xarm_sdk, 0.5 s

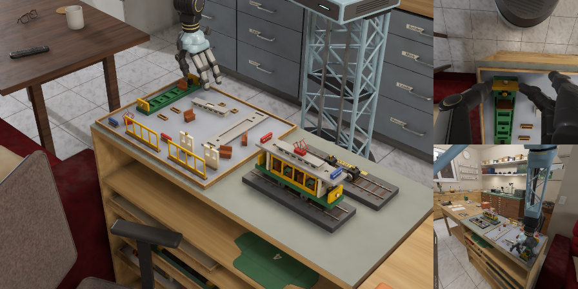R 613 -42 914, -1 1 -100, -22 98 1, 51, tips 0 -39 176, 30 95 176, 0 36 178, -30 94 176. Camera 1609 1631 1957, -45 -69 -57, -83 56 -2
arm.set_servo_cartesian([612.9, -42.2, 914.1, 179.4, -0.4, -167.5])
arm.set_gripper_position(286)
arm.move_thumb(0.0, -38.7, 175.8)
arm.move_index(30.3, 94.7, 176.0)
arm.move_middle(0.0, 35.7, 177.8)
arm.move_ring(-30.3, 94.4, 176.0)

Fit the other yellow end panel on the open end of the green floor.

arm.set_servo_cartesian([612.1, -41.5, 914.5, 179.4, -0.4, -167.5])
arm.set_gripper_position(335)
arm.move_thumb(0.0, -43.9, 175.8)
arm.move_index(30.3, 94.8, 176.0)
arm.move_middle(0.0, 41.3, 177.9)
arm.move_ring(-30.3, 96.0, 176.0)
